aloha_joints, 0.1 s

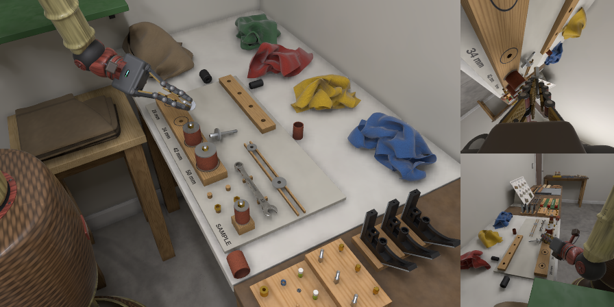R joints -45 23 42 99 -79 76 28, 518 117 115, 59 -76 -28, 70 30 65, 6. Torso joints 244. Base. Camera 310 -681 705, 27 67 -69, 90 -43 -7
[-0.790, 0.410, 0.739, 1.734, -1.374, 1.330, 0.486, 0.05, 0.244, 0.000, 0.000, 0.000]

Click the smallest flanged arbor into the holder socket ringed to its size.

[-0.852, 0.443, 0.760, 1.760, -1.482, 1.386, 0.408, 0.00, 0.244, 0.000, 0.000, 0.000]
